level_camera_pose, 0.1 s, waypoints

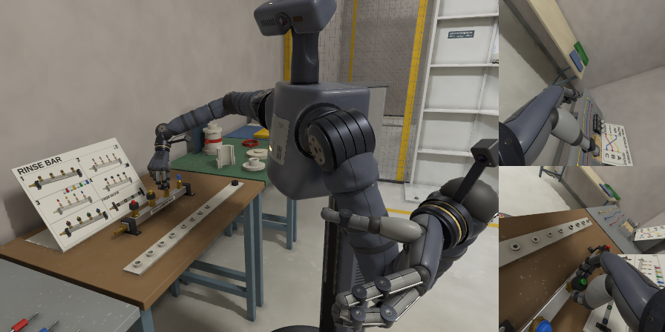R -351 481 1178, 1 100 0, -8 0 -100, 28, tips 15 24 124, 24 67 125, 6 67 125, -10 43 56, -22 42 51. L 93 212 303, -100 -5 5, 7 -33 94, 96, tips 15 12 123, 21 -106 124, 4 -106 125, -13 -107 122, -28 -104 102. Base. Camera 575, -1 33 94, 100 3 0
R412620544501600500492500400028t500500500i500500500m500500500r500500500l500500500 L523553326400495505507467594096t500500500i500500500m500500500r500500500l500500500 B500500500

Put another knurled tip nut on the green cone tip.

R412620544501600500535500406032t499498500i500502500m500502500l501500500
